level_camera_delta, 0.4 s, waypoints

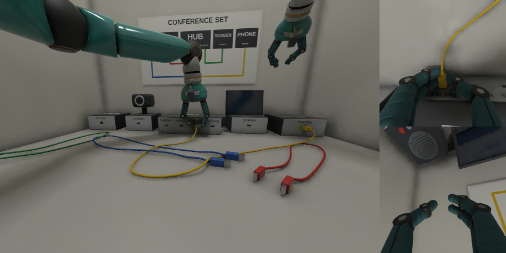R 357 -145 530, 33 62 71, -91 -1 42, 20, tips 0 -19 146, 12 18 147, -12 18 147. L 24 93 456, 9 99 9, -98 7 20, 8, tips 0 13 145, 12 -11 146, -12 -13 146. Base. Head 16 12. Camera 985, 0 21 98, 100 0 0

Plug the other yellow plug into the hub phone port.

R500500500t500499499i500500500m500501500 L500500499500500500518t500510501i500490501m500491501 B500500500
